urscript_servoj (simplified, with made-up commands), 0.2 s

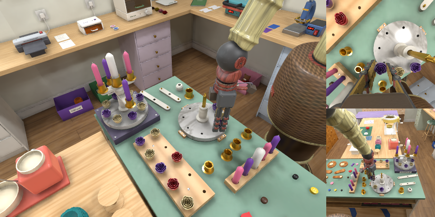R joints -37 18 37 97 1 27 23, 437 312 87, 0 1 -100, 23 -97 -1, 34. Torso joints 276. Camera 468 812 639, 25 -67 -70, -96 -28 -7
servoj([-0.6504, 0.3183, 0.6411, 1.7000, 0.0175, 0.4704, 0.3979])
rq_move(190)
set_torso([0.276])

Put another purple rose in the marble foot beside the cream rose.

servoj([-0.6356, 0.3176, 0.6531, 1.7114, 0.0053, 0.4521, 0.3937])
rq_move(201)
